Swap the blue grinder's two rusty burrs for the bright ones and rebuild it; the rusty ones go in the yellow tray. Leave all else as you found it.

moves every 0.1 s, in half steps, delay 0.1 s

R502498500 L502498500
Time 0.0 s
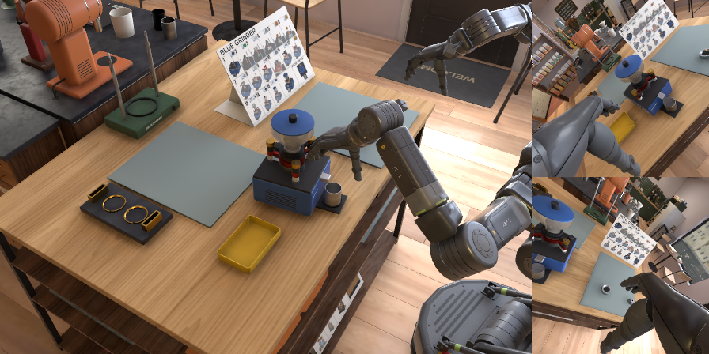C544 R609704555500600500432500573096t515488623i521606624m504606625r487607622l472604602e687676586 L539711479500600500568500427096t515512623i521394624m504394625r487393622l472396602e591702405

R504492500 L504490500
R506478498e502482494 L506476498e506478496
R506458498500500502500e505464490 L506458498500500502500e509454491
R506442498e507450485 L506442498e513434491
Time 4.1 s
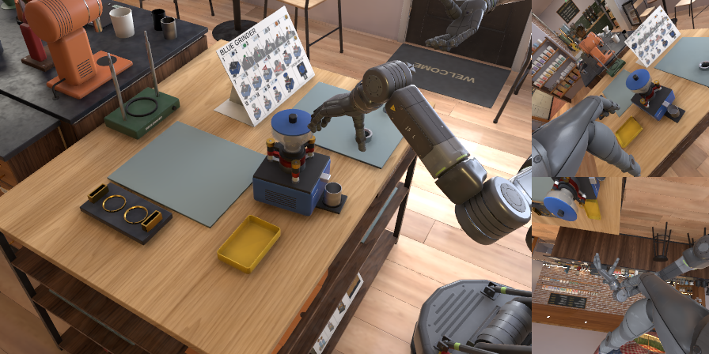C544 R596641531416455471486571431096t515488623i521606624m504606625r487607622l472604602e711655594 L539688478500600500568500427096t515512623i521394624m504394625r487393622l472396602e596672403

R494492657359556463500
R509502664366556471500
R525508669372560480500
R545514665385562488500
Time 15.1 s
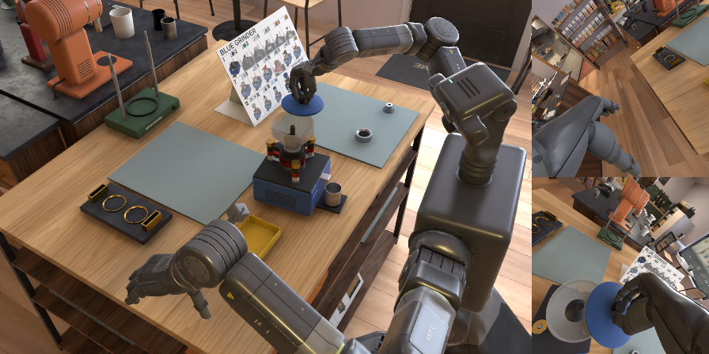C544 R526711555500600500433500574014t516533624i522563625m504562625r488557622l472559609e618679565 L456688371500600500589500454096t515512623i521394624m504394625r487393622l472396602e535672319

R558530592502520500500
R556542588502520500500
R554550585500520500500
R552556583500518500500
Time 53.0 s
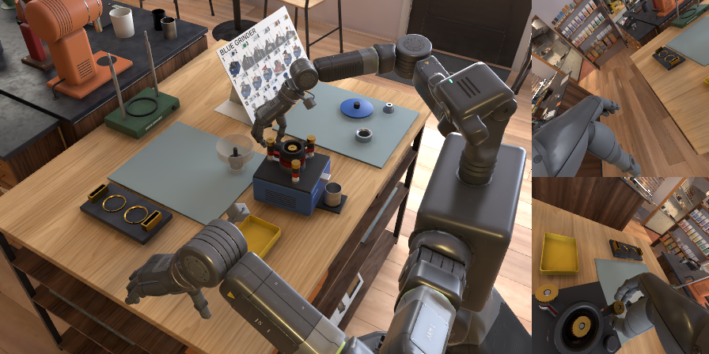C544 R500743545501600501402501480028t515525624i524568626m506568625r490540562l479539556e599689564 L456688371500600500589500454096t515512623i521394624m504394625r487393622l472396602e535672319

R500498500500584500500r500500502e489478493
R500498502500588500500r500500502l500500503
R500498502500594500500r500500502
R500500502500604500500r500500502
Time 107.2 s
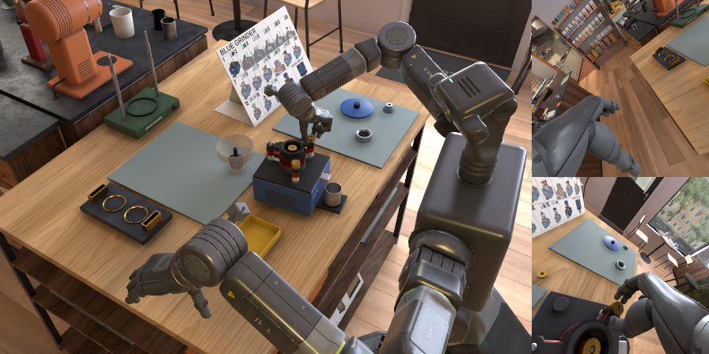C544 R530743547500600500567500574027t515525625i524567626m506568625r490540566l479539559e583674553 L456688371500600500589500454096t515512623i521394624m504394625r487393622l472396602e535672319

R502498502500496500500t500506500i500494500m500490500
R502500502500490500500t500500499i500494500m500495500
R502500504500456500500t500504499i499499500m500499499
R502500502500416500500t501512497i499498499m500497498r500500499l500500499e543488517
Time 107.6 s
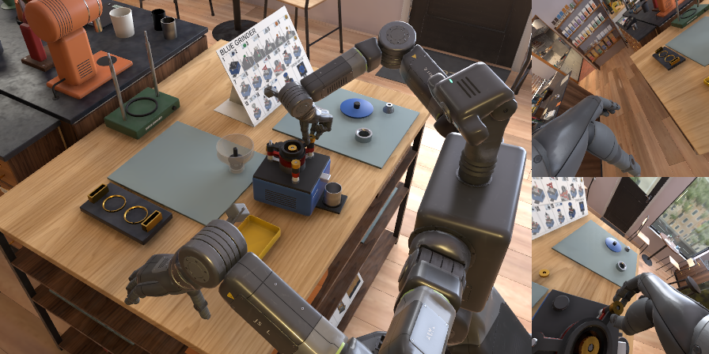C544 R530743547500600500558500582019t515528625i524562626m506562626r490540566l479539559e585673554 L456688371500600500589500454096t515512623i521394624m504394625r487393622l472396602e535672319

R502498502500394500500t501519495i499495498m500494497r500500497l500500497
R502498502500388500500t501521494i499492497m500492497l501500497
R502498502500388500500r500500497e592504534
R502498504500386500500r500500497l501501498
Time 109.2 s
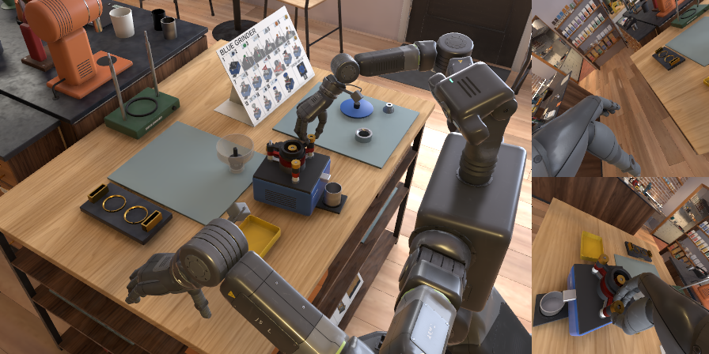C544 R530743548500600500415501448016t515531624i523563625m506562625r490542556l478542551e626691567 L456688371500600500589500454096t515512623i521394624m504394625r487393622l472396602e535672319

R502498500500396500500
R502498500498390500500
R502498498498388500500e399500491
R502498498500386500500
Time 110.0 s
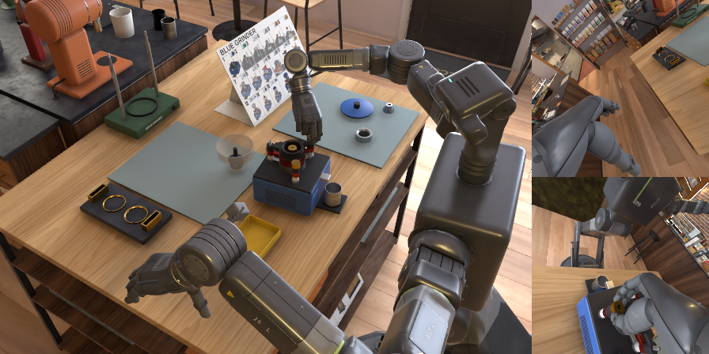C544 R530743548499600499537500407016t514531624i523563625m506562625r490542556l478542551e595692563 L456688372500600500589500454096t515512623i521394624m504394625r487393622l472396602e535672319

R504498500502386498500e429466463
R504496500502398498500e447454463
R504496500502438498500
R504498502502476500500
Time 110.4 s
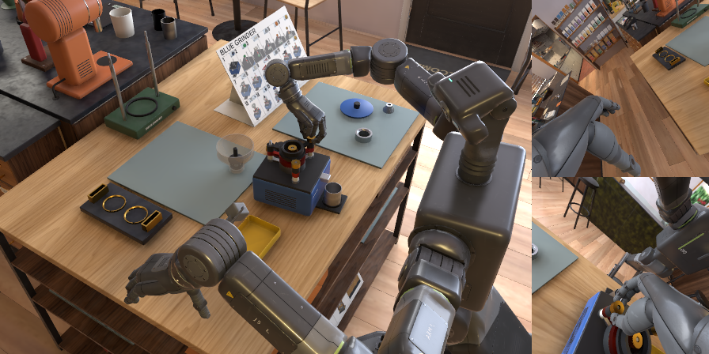C544 R530743547500600499590499456016t515531624i523563625m506561625r490542556l478542551e580686555 L456688371500600500589500454096t515512623i521394624m504394625r487393622l472396602e535672319

hold
hold
Rt499517495i499493498r500501500
R504498502502510500500t499508498i500497499m500497499
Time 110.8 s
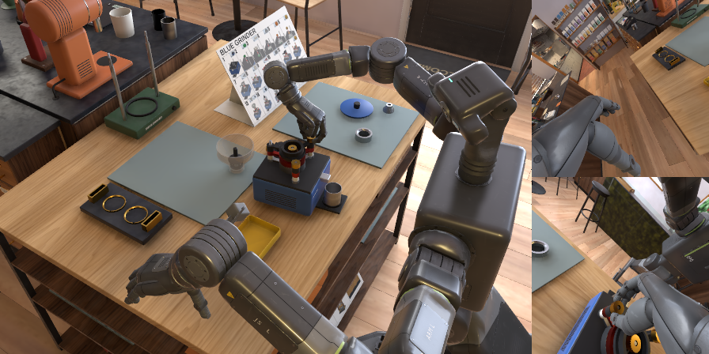C544 R530743547500600499591500458016t515531624i523563625m506561625r490542556l478542551e580686555 L456688371500600500589500454096t515512623i521394624m504394625r487393622l472396602e535672319

R504498502502548500500t500499500i500501500m500501500r500499500
R504498502502590500500r500499500e542504521
R504498502500616500500t501499500i500502500m500501500
R504498504500622500500t501499500i500503500m500502500e582498535
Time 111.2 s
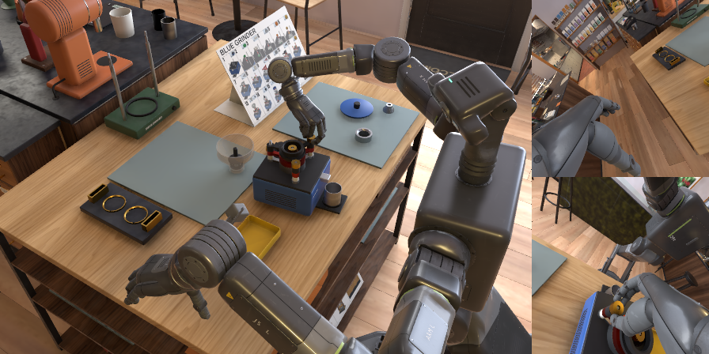C544 R530743547500600500567500426020t514528625i524564625m506563626r490542556l478542551e583687557 L456688371500600500589500454096t515512623i521394624m504394625r487393622l472396602e535672319

R504498502500622502500t501497500i500504500m500504500
R504498502500624502500t500496499i500504500m500505499r500500503l500498504e609500535
R502498500500622502500t500497500m500504500r500499504l500499503
R502498502500622502500t500499500i500501500r500499507l501498505e615496518
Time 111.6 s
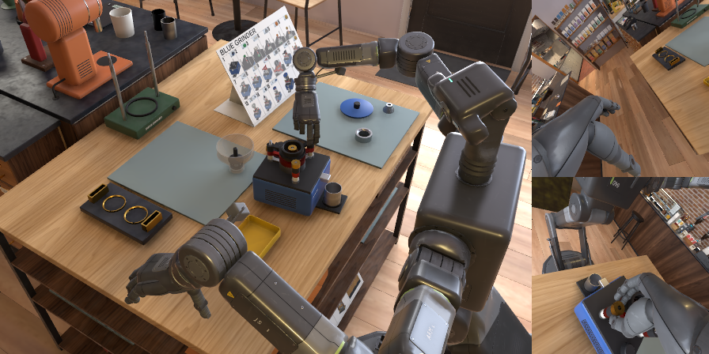C544 R530743548501600501480501402029t515525624i524569625m506568625r490541559l478540554e606687565 L456688371500600500589500454096t515512623i521394624m504394625r487393622l472396602e535671319

R502500500500618502500l501500503
R502498500500614502500r500499504l500500503e596488502
R500498500500602502500m500501500r500500502l500500502
R500498500498590502500r500500502
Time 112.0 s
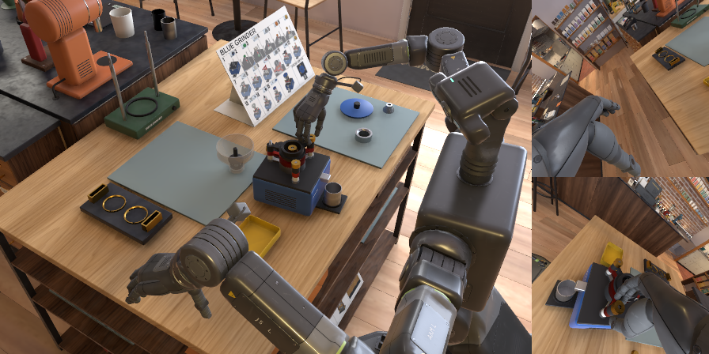C544 R530743548501600501422501437029t515524624i524569625m506568625r490540564l478540557e621686567 L457688371500600500589500454096t515512623i521394624m504394625r487393622l472396602e535672319

R500498500500582502500l500500501
R500498500500580502500l500500501
R500500498500578500500e510500499
R500500500500580500500e498516504
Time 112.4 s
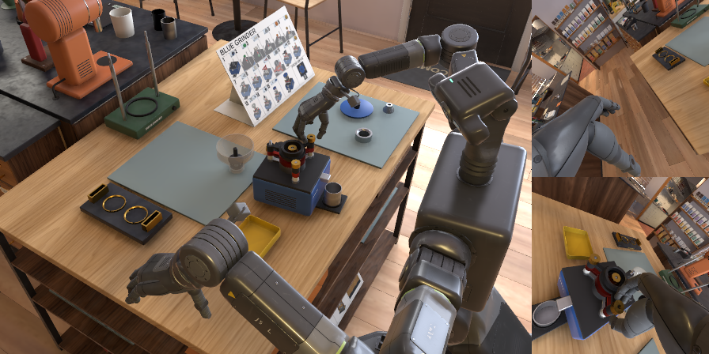C544 R530743547500600500401500488029t515524624i524569625m506569625r490540566l478540559e630683566 L456688371500600500589500454096t515512623i521394624m504394625r487393622l472396602e535672319

R500500502500586500500e482526507
R498498504500592502500l501499501e464520506
R498498502500598500500
R498498500500608500500
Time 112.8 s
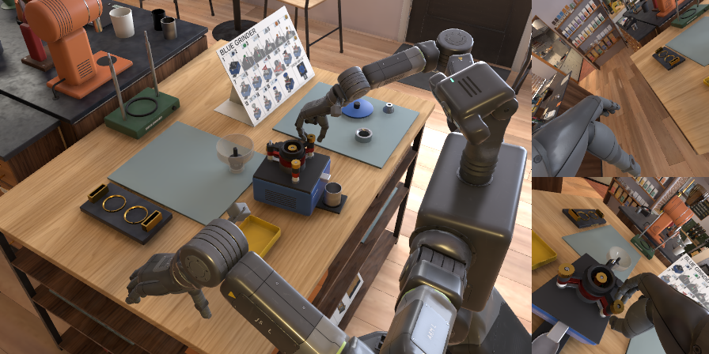C544 R531743547500600500411500545029t515524624i524569625m506569625r490540566l479539559e627687567 L457688371500600500589500454096t515512623i521394624m504394625r487393622l472396602e535672319

R498498500502618500500
R498500500502622498500e378464478
R498500502500624498500e375462466
R500500502500624498500e385470462
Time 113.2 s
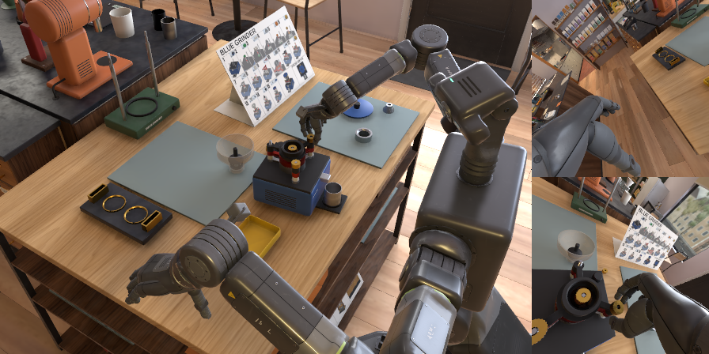C544 R530743547499600499469500595029t515524624i524569625m506569625r490540566l479539560e608682565 L456688371500600500589500454096t515512623i521394624m504394625r487393622l472396602e535672319

R502498502500622498500e395466453
R504500500500622496500e408462450
R502498502500622498500e420460447
R502498502500622498500e435470452
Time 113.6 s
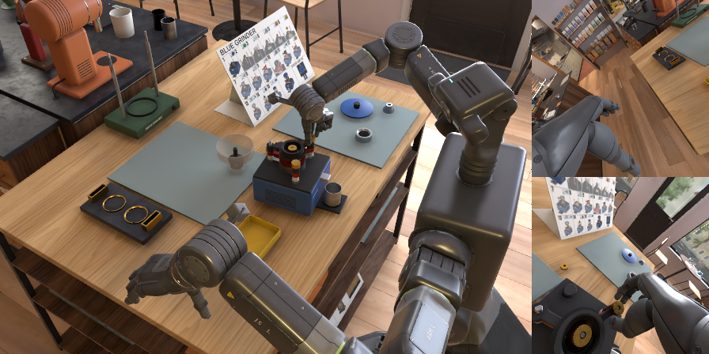C544 R530743547500600500549500587029t515524624i524569625m506569625r490540566l479539560e589676557 L456688371500600500589500454096t515512623i521394624m504394625r487393622l472396602e535672319

R502496502500610498500e451482463
R500496502500566500500
R502498502500526500500
hold
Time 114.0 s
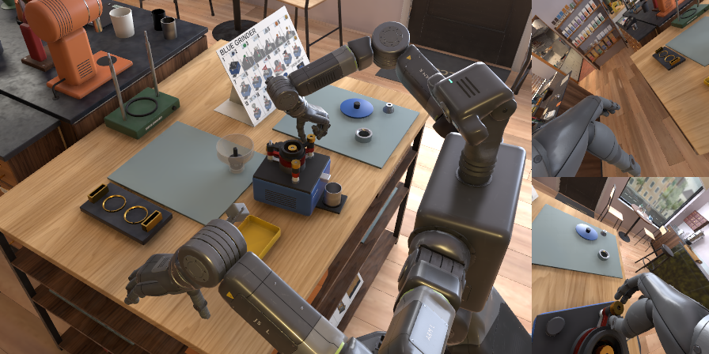C544 R530743547500600500590500543029t515524624i524569625m506569625r490540566l479539560e579672550 L456688371500600500589500454096t515512623i521394624m504394625r487393622l472396602e535672319

hold
R502498500500498500500t500502500m500499500
Rt500507500i500494500m500493500
R500498502500496500500t500508500i500489500m500490500
R502498502500490500500t500505499i500498500m500498499
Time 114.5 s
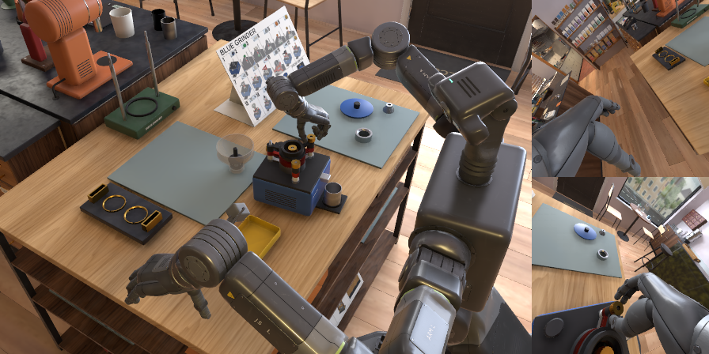C544 R530743547500600500590500543025t515527625i524567625m506567625r490540566l479539560e579672550 L456688371500600500589500454096t515512623i521394624m504394625r487393622l472396602e535672319

R502498502500456500500t501510497i499499499m500499498r500500497l500500498
R502498502500416502500t502516495i499496498m500496497e533478510
R504498502500394500500t501515495r500500497l501500497
R504498502500388500500t501515495i499493498m500493498r500500497
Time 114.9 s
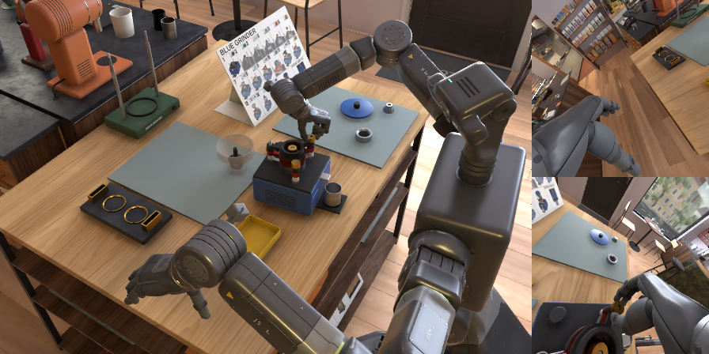C544 R530743547500600500575500566017t516531624i523564625m506563624r490540564l479539558e581670550 L456688371500600500589500454096t515512623i521394624m504394625r487393622l472396602e535672319

R504498504500388500500r500500497l501501497e568486528
R504498504498386500500t500515496r500500497e585504538
R502498502500388500500r500500497l500500498e595524546
R502498502500386500500t499516495l500500498e604556551
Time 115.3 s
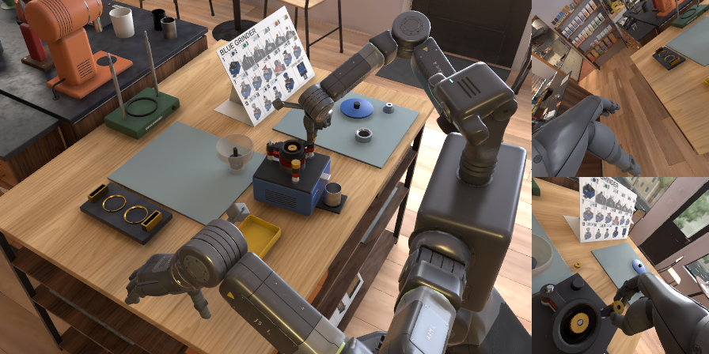C544 R530743547501600500498500600016t517531624i524563625m506562624r490540560l479540554e599670558 L456688371500600500589500454096t515512623i521394624m504394625r487393622l472396602e535672319

R502498502500388502500r500501497l500500498
R502498502498388502500
R502498502498390502500
R502498502500392500500t498515495r499501499l500501499
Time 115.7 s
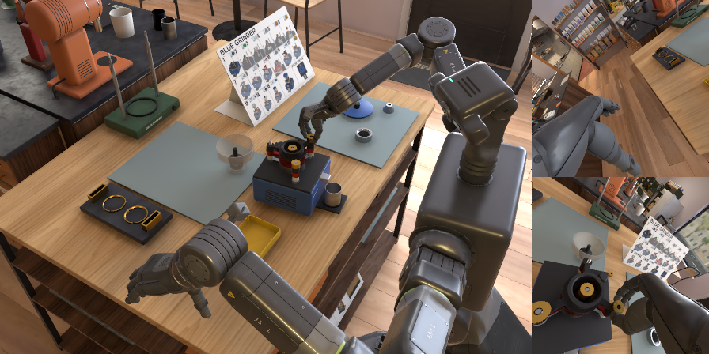C544 R530743547501600500437500577016t517532624i524563625m506563625r490541557l479540552e615678564 L456688371500600500589500454096t515512623i521394624m504394625r487393622l472396602e535672319

R500498502500400502500e571532505
R500498502498408502500
R500498502498416502500m500492497r500502499l500501499
R500498502498416500500
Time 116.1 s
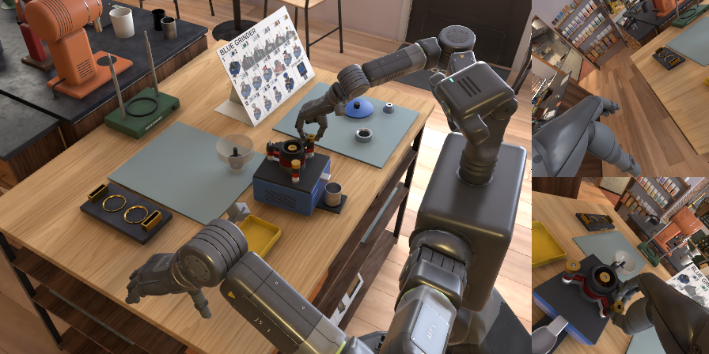C544 R530743547500600501401500512016t515532624i524564625m506563625r490542556l478541551e630686566 L456688371500600500589500454096t515512623i521394624m504394625r487393622l472396602e535672319

R500498502498418500500
R500498502498414500500
R500498500500410500500
R500498500500406500500
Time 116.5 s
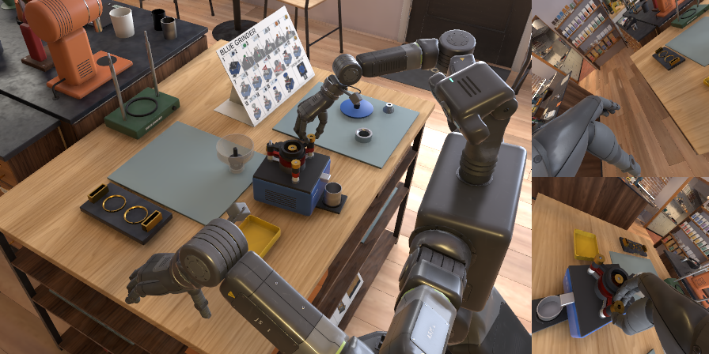C544 R530743548501600500407501463016t515532624i524564625m506563625r490543556l478542551e628688567 L456688371500600500589500454096t515512623i521394624m504394625r487393622l472396602e535672319

R500498500500398500500
R500498500498392500500e410500496
R502498500498388500500
R502498500500386500500
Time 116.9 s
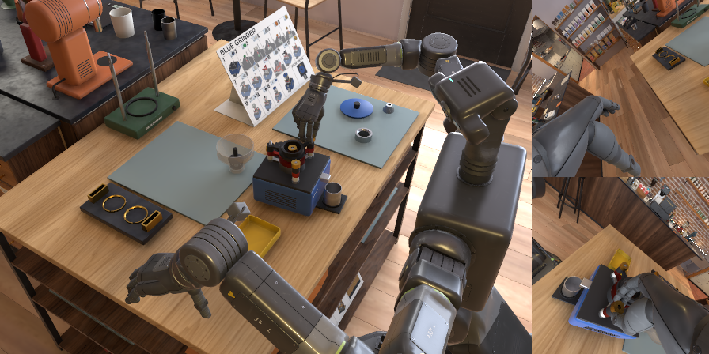C544 R530743548500600500450500413016t515532624i524563625m506563625r490543556l478542551e615690567 L456688371500600500589500454096t515512623i521394624m504394625r487393622l472396602e535672319

R502498498500388500500e398498477
R502498498500386500500
R502498498502386500500
R502498500502398500500e426496469
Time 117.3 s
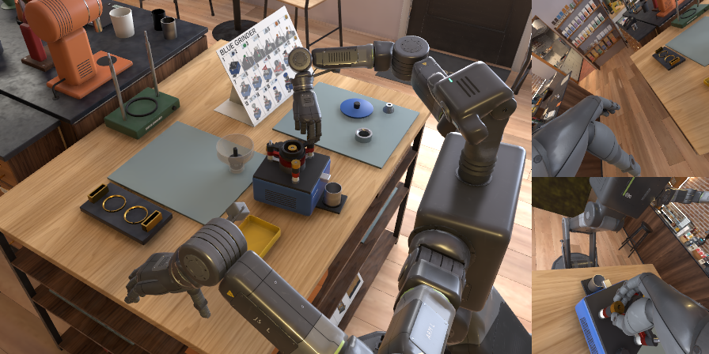C544 R530743548500600499525499403016t514531624i524563625m506563625r490543556l478542551e595690563 L456688372500600500589500454096t515512623i521394624m504394625r487393622l472396602e535672319

R504498500502436500500
R504498500502472498500
hold
hold
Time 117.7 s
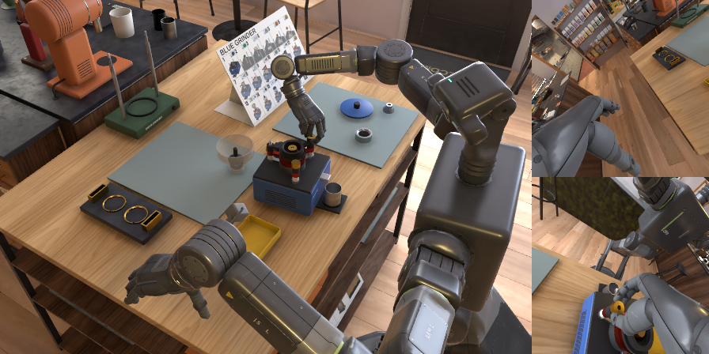C544 R530743548500600499567499426016t515531624i524563625m506562625r490543556l478542551e585689559 L456688371500600500589500454096t515512623i521394624m504394625r487393622l472396602e535672319

Rt500515495i499495498m500494497
R504498500502502502500t500507498i500498499m500497499
Rt500499500i500501500m500500501
R504498500502504502500m500501500
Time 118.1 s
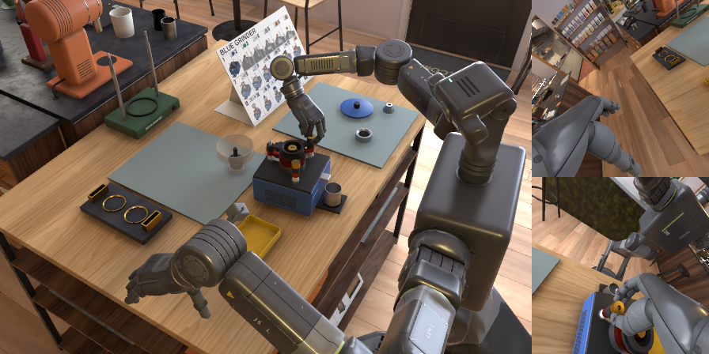C544 R530743547500600500567500426017t515530624i524563624m506562625r490543556l478542551e585689559 L456688371500600500589500454096t515512623i521394624m504394625r487393622l472396602e535672319

R504498502500512500500t500499500i500502500m500502500
R502500502500546500500t500499500i500502500m500503500
R502500502500584500500t500498500i500504500m500504500e560502526
R504500504500610500500t500496500i500504501m500505500r500499502l500499501
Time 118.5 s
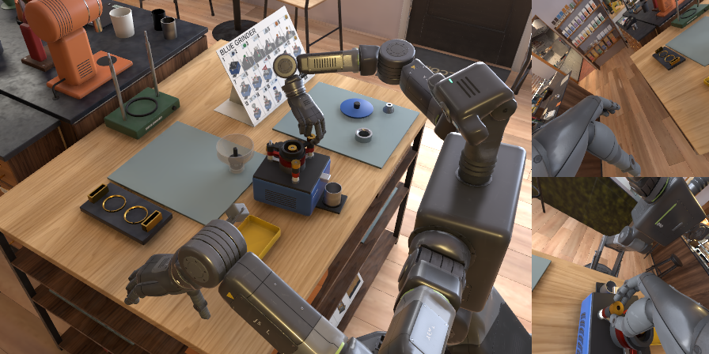C544 R530743547500600500552500414022t515528624i524565625m506565625r490543556l478542551e587690560 L456688371500600500589500454096t515512623i521394624m504394625r487393622l472396602e535672319

R504498504500608500500t500496500r500498506l501498505e594498528
R504496502500574500500r500498504l500499504
Rt500499500i500501500r500497504l500500504
Rr500498504l500499504
